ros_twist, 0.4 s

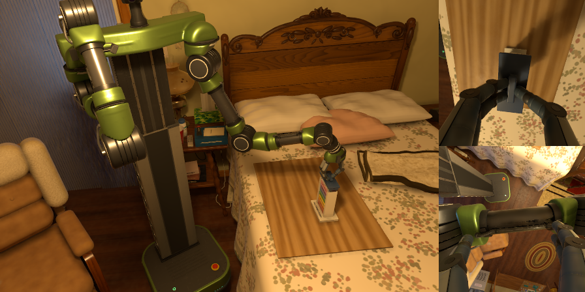R 259 -220 1534, 0 0 -100, 100 0 0, 126, tips 0 -75 146, 12 74 147, -12 74 147. L 488 604 974, -2 -5 -100, 44 90 -5, 8, tips 0 12 144, 12 -13 146, -12 -13 146. Base. Camera 1205 -311 1881, -74 38 -55, 49 87 -7

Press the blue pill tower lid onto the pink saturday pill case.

right_twist: {linear: {x: 0.000, y: 0.000, z: 0.000}, angular: {x: 0.00, y: 0.00, z: 0.00}}
right_gripper: {position: 0.126}
right_thumb: {thumb_x: 0.000, thumb_y: 0.000, thumb_z: 0.000}
right_index: {index_x: 0.000, index_y: 0.000, index_z: 0.000}
right_middle: {middle_x: 0.000, middle_y: 0.000, middle_z: 0.000}
left_twist: {linear: {x: 0.001, y: 0.000, z: -0.032}, angular: {x: 0.00, y: 0.00, z: 0.00}}
left_gripper: {position: 0.000}
left_thumb: {thumb_x: 0.000, thumb_y: 0.000, thumb_z: 0.000}
left_index: {index_x: 0.000, index_y: 0.000, index_z: 0.000}
left_middle: {middle_x: 0.000, middle_y: 0.000, middle_z: 0.000}
cmd_vel: {linear: {x: 0.000, y: 0.000}, angular: {z: 0.000}}
